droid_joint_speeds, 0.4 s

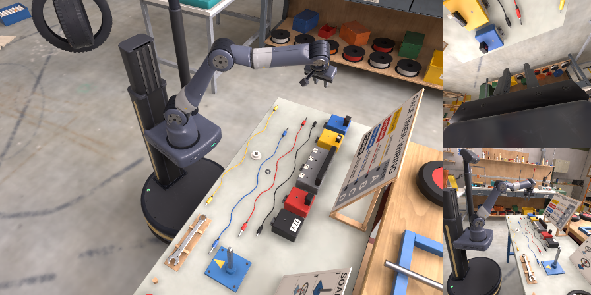R joints -33 40 39 27 88 115, 500 414 263, -8 49 -87, -99 -17 0, 31. Torso joints 392. Base. Camera 969 -606 1059, -49 46 -74, 72 70 -4

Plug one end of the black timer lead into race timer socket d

[0.00, 0.00, 0.00, 0.00, 0.00, 0.00, 0.72, -0.092, 0.000, 0.000, 0.000]
